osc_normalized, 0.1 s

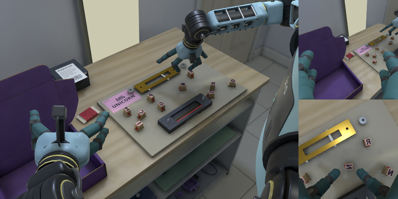R 428 -386 121, 24 -31 -92, -79 -62 0, 112, tips 19 -89 118, 19 89 118, -19 23 131, -19 -23 131. L 466 165 319, 54 -77 -34, -83 -54 -12, 112, tips 19 66 131, 19 -66 131, -19 -66 131, -19 66 131. Base. Camera 172 415 720, 32 -65 -68, -89 -45 1

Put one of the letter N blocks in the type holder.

[-0.003, 0.000, -0.022, 0.000, 0.000, 0.000, -1.00, 0.000, 0.000, 0.000, 0.000, 0.000, 0.000, 0.000, 0.000, 0.000, 0.000, 0.000, 0.000, 0.000, 0.000, 0.000, 0.000, 0.000, 0.000, -1.00, 0.000, 0.000, 0.000, 0.000, 0.000, 0.000, 0.000, 0.000, 0.000, 0.000, 0.000, 0.000, 0.000, 0.000, 0.000]
